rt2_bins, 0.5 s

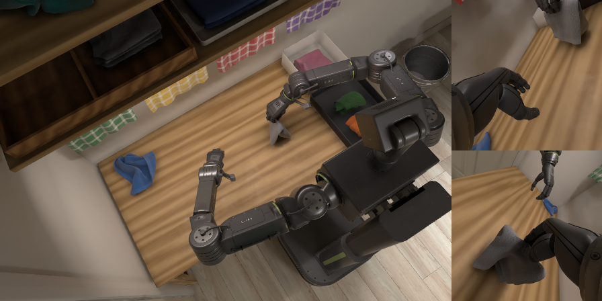R 461 44 950, 0 -1 -100, 7 100 -1, 1, tips 13 36 102, 16 50 106, 2 48 105, -11 43 102, -23 44 92. L 431 332 931, 6 -4 -100, -82 57 -7, 42, tips 12 -12 104, 18 -67 105, 3 -67 105, -10 -67 102, -23 -69 92. Base. Camera -59 452 2288, 36 -11 -93, -52 -85 -10

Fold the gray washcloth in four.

0 128 128 128 133 128 126 255 128 128 128 128 128 128 128 128 128 128 128 128 128 128 128 128 128 128 128 128 128 121 128 128 128 128 128 128 128 128 128 128 128 128 128 128 128 128 128 128
